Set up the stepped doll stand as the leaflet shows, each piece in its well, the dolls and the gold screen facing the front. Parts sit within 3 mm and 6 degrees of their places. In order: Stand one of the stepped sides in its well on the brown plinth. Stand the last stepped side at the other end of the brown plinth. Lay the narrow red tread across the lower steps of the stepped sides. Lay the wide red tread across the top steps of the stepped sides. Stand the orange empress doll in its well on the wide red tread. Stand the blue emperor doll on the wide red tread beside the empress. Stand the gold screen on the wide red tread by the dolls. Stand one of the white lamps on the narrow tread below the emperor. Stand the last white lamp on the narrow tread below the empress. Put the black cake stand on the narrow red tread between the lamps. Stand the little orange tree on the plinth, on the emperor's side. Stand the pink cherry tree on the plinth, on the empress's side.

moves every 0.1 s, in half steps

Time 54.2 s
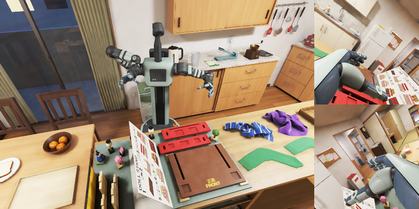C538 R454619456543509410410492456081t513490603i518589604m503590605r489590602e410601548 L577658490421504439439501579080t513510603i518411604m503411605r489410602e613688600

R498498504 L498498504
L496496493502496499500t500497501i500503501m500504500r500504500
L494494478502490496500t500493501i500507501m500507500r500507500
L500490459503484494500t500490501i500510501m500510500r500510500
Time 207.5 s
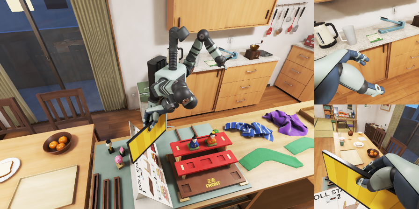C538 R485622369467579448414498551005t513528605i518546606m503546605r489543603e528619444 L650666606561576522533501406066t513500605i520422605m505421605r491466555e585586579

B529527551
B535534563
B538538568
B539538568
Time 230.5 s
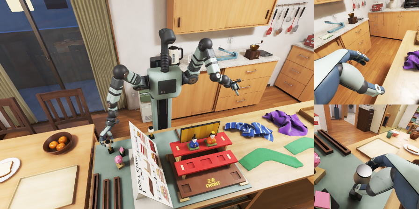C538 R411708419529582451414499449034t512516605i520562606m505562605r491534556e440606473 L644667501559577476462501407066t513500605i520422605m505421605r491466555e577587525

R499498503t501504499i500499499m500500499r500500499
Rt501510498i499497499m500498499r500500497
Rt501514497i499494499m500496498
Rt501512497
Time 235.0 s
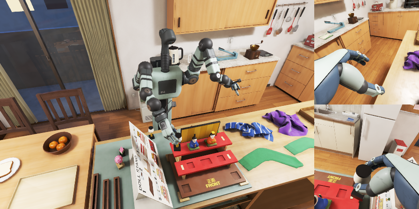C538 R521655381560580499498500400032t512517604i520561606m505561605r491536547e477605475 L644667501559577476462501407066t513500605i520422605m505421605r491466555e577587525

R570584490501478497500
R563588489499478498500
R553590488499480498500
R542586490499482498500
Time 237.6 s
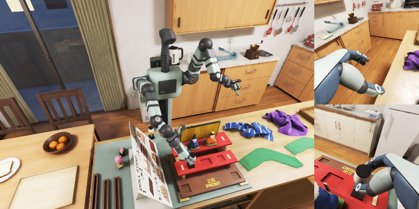C538 R539688376561579513520500402032t512517604i520561606m505561605r491536547e481631458 L644667501559577476462501407066t513500605i520422605m505421605r491466555e577587525

R498506504t501510499i500494499m500495499
Rt500503500i500498500m500498500
Rt500500499i500501500m500501500
Rt500500499
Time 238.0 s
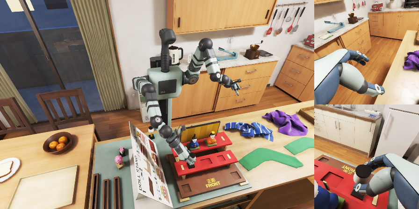C538 R539689377561579513520500402034t512515604i520562606m505562605r491536547e481631458 L644667501559577476462501407066t513500605i520422605m505421605r491466555e577587525

R497500502t500500499i500501500m500501500
Rt500499500i500501500m500501500
Rt500497501i500503500m500503500
Rt500495501i500506500m500505500r500499502
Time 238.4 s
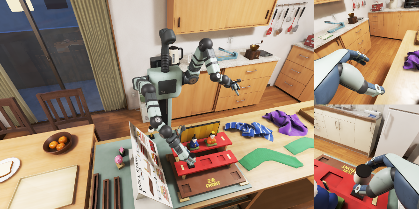C538 R538689376561579513520500402036t512514604i520563606m505563605r491536547e481631458 L644667501559577476462501407066t513500605i520422605m505421605r491466555e577587525

Ri500505500r500499504
Rt500499500r500500505
Rr500499505
Rr500499504
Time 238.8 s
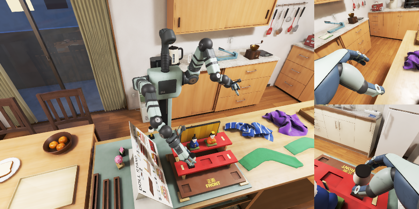C538 R538689376561579513520500402045t512511605i520568606m505568605r492535552e481631458 L644667501559577476462501407066t513500605i520422605m505421605r491466555e577587525

Rr500499503
hold
Rr500500501
R498496504t500498500i500501500m500502500 L497498499t500499500i500501500m500502500
R489482501t500496500i500504500m500504500 L490500487501506502500t500496500i500505500m500505500
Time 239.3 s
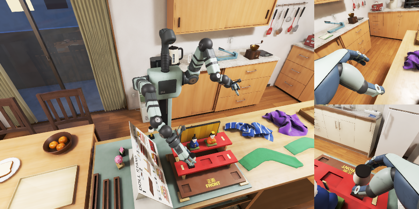C538 R538689377561579513520500402046t512510604i520569606m505569605r492534555e481631458 L644667501559577476462501408064t513499605i520422605m505422605r491466555e577587525

R481466499 L480502472502514503500m500505500
R473452497 L468502452503524505500t500496500i500504500m500504500
R465446499 L459502436503532505500t500499500i500501500m500501500
R446442506499502498500 L456504426503536505500t500493500i500503500m500504500r500500499
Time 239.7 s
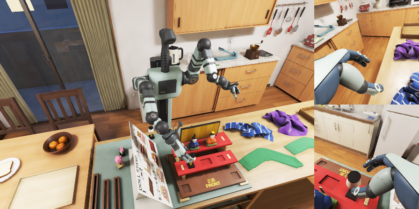C538 R532679376561579513520500402052t512507604i520572606m505572605r492534555e477627459 L637668489551580468445501416056t513496605i520427605m505427605r491466555e574586524

R428444515501504497500 L457504425504538507500t500498500i500501500m500501500r501500500
R412446523501504497500e465444524 L459504429504540507500t500495500i500503500m500503500
R402452530501504497500 L457502432506540506500t500502500i500499500m500499500r500500501
R395456534499508498500 L454502436505540504500
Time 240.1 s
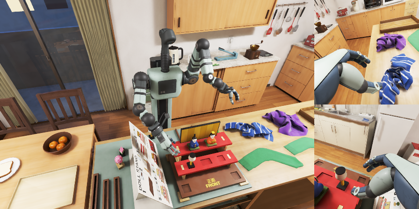C538 R514668380563577510516500401052t512507604i520572606m505572605r492534555e470614464 L628669474537583459424501435051t513493605i520428605m505429605r492466555e571586522

R395460534501510497500 L450500441505540504500
R395460534502512499500 L448496449505540504500
R396462536500514500500 L444494454505540504500
R398460540500518500500 L443494461504540502500
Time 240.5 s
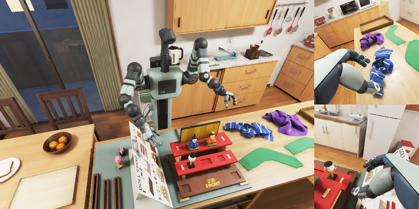C538 R492660387564576504506499400052t512507604i520572606m505572605r492534555e462603473 L616669462522586453409501459054t513494605i520427605m505428605r492466556e568586524

R398460540500520500500 L443492464504540502500e519498517
R398460540500522500500 L441492469504540502500e551502517
R399460537500526500500 L442490471504540502500e562506515
R398460535501528502500 L442490475503540501500e555508512
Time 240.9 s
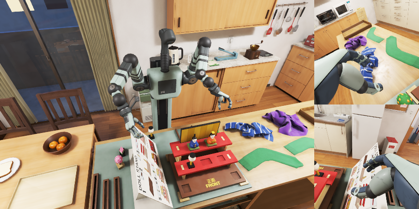C538 R471652394564576492489499401052t512507604i520572606m505572605r492534555e455594484 L603667455506588452401500487054t513494605i520427605m505428605r492466556e575586527

R397460533501528502500 L441490478503540501500e544508509
R396462532500530500500e486480540 L441490481503540501500e539508508
R395466530500530500500e492484534 L439488482503540501500e534508508
R399474530501530502500e504490519 L440488484503540501500e532508507
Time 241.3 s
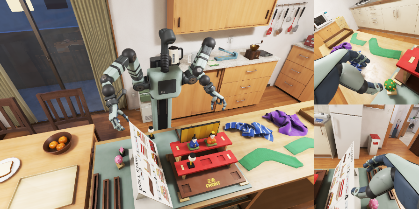C538 R449645400561576479468500405052t512507604i520572606m505572605r492534555e452589494 L590665451493589454401500516054t513494605i520427605m505428605r492466556e584587530

R406480528501528502500e515498503 L442488487503540501500e536512503
R430486522501520502500e519502489 L443488489502540499500e546518497
R454492517501512502500e513506486 L443488489502540499500e551524489
R477496508500506500500e507504492 L440490488500540500500e551526485
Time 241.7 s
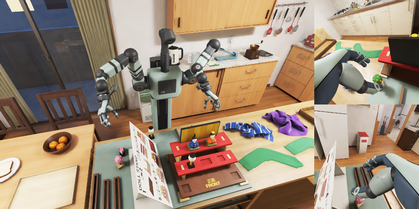C538 R435642404557577472456500410052t512507604i520572606m505572605r492534555e455589494 L578663448481589460410500544054t513494605i520427605m505428605r492466556e592590530

L441492490501540502500e546528480
L442492491500540500500e544530477
L442492491500540500500e540532473
L442494491500540500500e528526477
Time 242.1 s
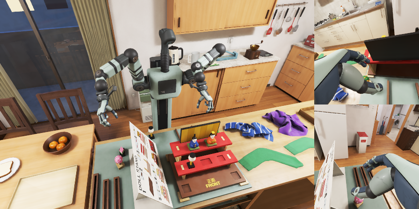C538 R435642404557577471455500411052t512507604i520572606m505572605r492534555e455589493 L566662446471590466424500565054t513494605i520427605m505428605r492466556e601596525

L441496490501540502500
L442500491501540502500
L442502491498540501500
L442502491498540501500
